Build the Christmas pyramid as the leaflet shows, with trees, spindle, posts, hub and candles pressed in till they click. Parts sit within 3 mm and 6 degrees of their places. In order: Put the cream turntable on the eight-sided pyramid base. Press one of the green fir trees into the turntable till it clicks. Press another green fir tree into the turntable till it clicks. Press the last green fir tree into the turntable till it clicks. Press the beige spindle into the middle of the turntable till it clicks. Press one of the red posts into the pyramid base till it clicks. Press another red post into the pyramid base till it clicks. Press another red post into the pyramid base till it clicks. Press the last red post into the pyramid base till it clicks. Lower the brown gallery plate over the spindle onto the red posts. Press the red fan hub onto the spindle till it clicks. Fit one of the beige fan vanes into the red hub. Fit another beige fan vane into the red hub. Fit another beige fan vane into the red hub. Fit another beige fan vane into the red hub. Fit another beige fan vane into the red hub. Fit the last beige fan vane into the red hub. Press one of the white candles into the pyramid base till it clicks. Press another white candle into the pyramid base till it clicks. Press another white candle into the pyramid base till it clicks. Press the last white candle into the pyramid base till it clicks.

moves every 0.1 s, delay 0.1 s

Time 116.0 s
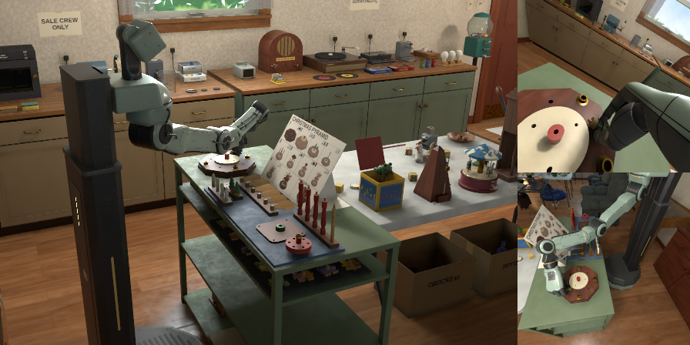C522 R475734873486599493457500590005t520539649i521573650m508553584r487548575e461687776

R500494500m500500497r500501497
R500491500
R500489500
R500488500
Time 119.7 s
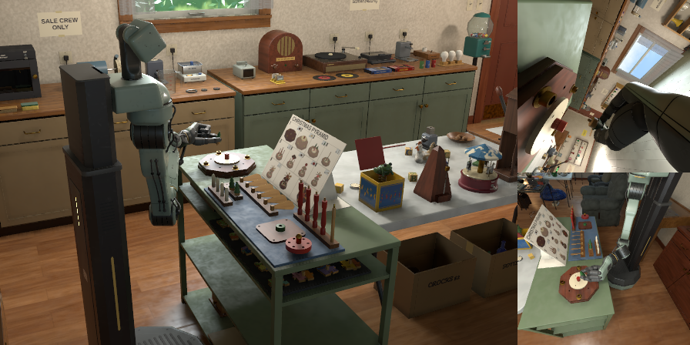C522 R454712852594513532469490595005t520539648i522573650m508554576r486552567e414745730

R502531490505498487500
R502526495503498492500
R501519498501499496500
R501509499
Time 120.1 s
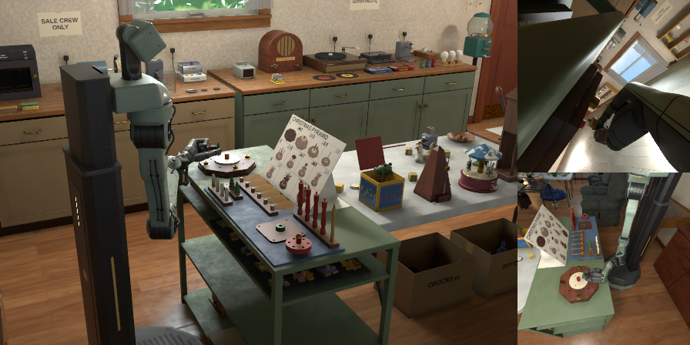C522 R455722848594494535465489593005t520539648i522573650m508554576r486552567e414750716

R500503500t501508498i500493498
Rt501505499i500496499m500499500r500500501
Rm500499502r500499502
hold
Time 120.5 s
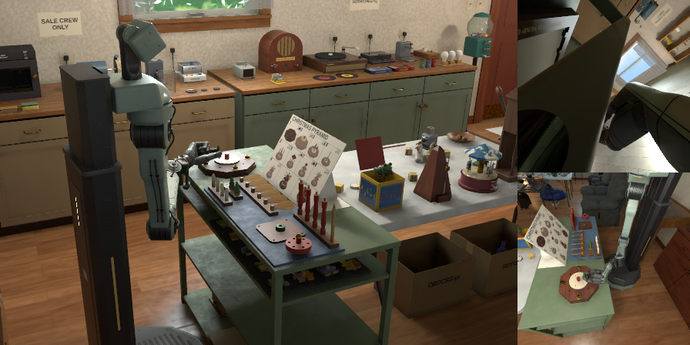C522 R455725847593491535464489593005t520539649i521573650m508554576r486552567e414750715

Rm500500503r500499502
hold
hold
R500495500
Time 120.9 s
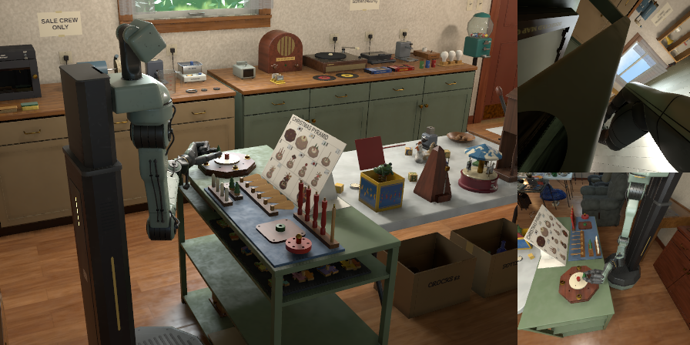C522 R455725847593491535464489593005t520539649i521574650m508554579r486550570e414750716

R500489500
R500479500
R500469500
R500464500
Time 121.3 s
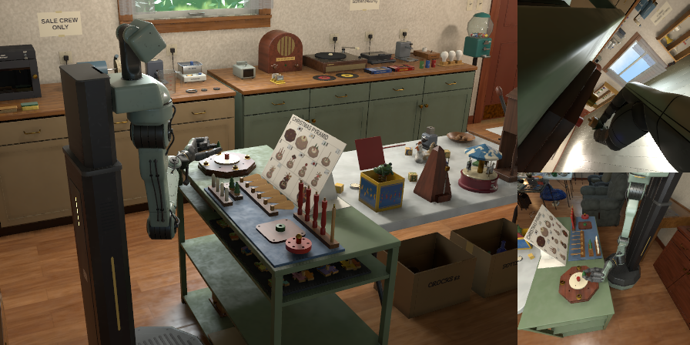C522 R455718847593491535464489593005t520539649i521574650m508554579r486550570e414750717

R501462500t500506498i501494498
R501463500t500507498i501493498m500500499r500500499
R500467500t500508498i501492498m500500498r500501498
R500475500t500510497i501491497m500500497
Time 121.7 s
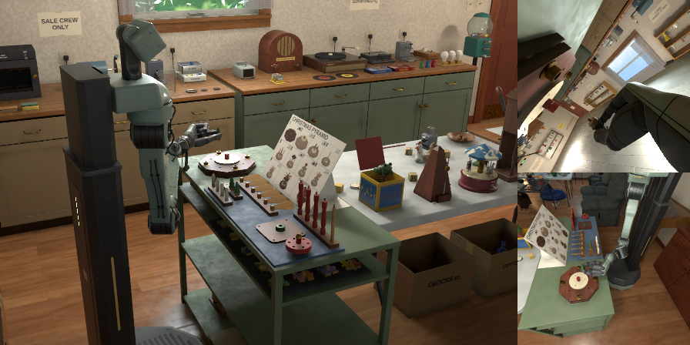C522 R455702847593492535464489593005t520539649i521573650m508554579r487550570e414748723

R500484500t501508498i501492498
R500493500t501507498i501493498
Rt501505499i501496499
Rm500500502r500500501
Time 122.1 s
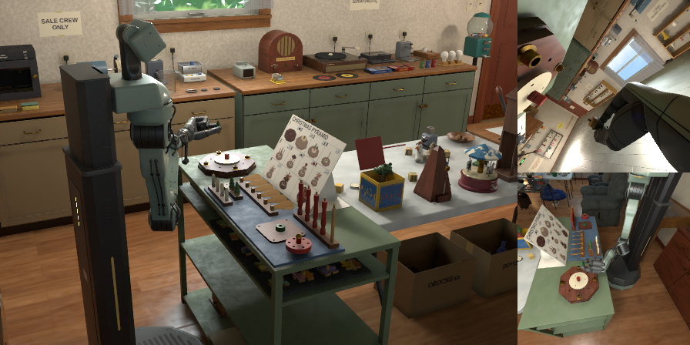C522 R455696847593492535464489593005t520539648i521573650m508554576r486551568e414746727

Rt500505499r500499502
Rm500500502
hold
hold
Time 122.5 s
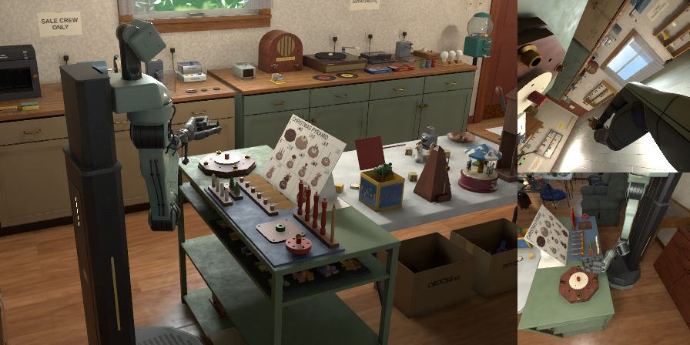C522 R455696847593491535464489593005t520539649i521574650m508554578r487550570e414747727

R500504500
R500511500
R500521500499500499500
R499530500
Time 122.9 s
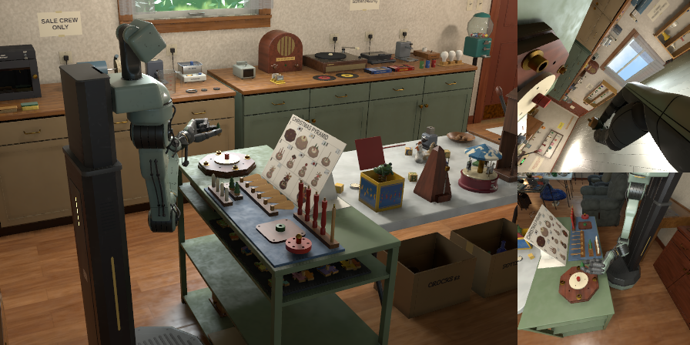C522 R455699847593492535465489593005t520539649i521574650m508554579r486550570e414747726

R500535499498500499500
R500536500
R500531500499500500500t500506498i500494498
R499525500499500500500t500505499i500495499m500500501
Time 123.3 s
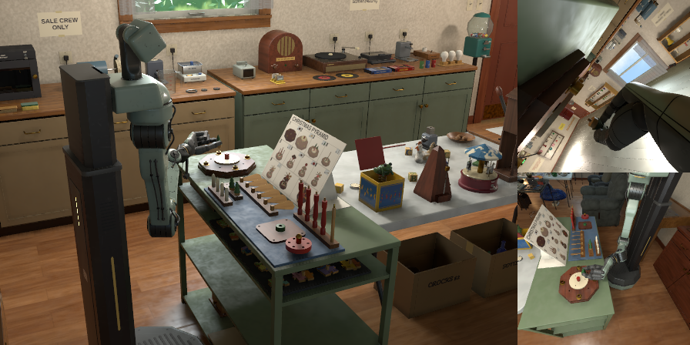C522 R455715847593491535464492593005t520539649i521574650m508554579r486550570e414749719

R499519500t501506498i501494498
R500516500t501505499i501495499
R500513500
R500510500t500505499
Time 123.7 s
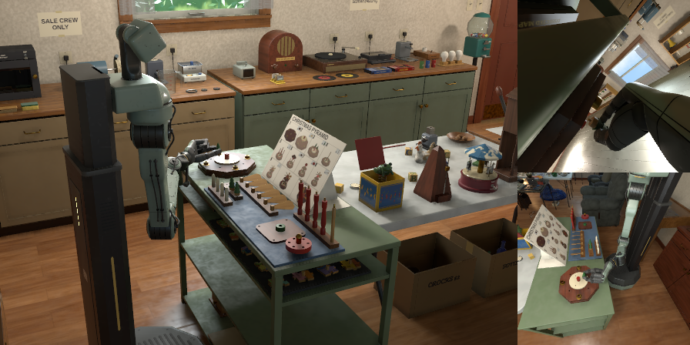C522 R455722847593491535464493593005t520539648i521573650m508554579r486550570e414750716

R500505500r500500501
R500502500
hold
hold
hold
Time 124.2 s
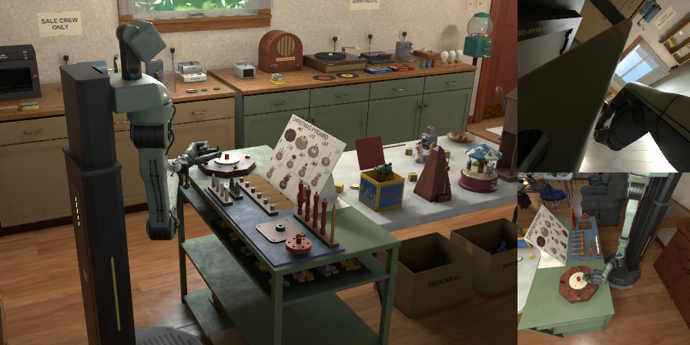C522 R455725847593491535464493593005t520539649i521574650m508554579r486550571e414750716

R500501499
R500502499
R500503499499500500500
hold
R499502500
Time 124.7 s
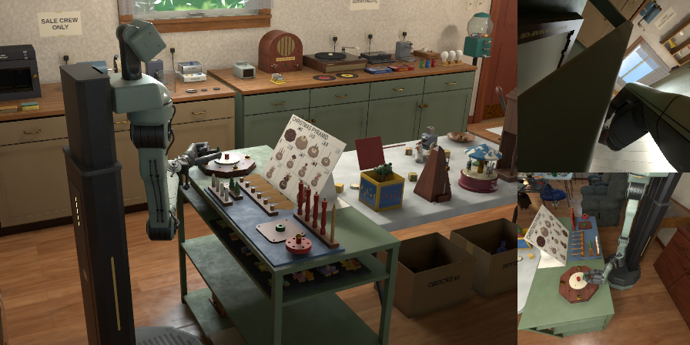C522 R455726847593491535464494593005t520539649i521574650m508554579r486550571e414750715

R499503500
R500503500
R500503500
R500503500
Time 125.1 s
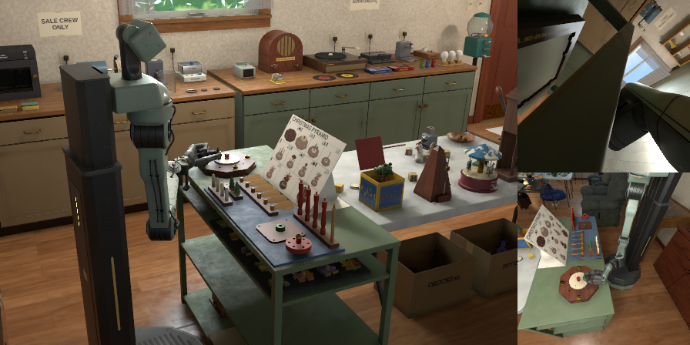C522 R454727847593492535464494593005t520539649i521574650m508554579r486550571e414750715

R500502500
hold
hold
hold
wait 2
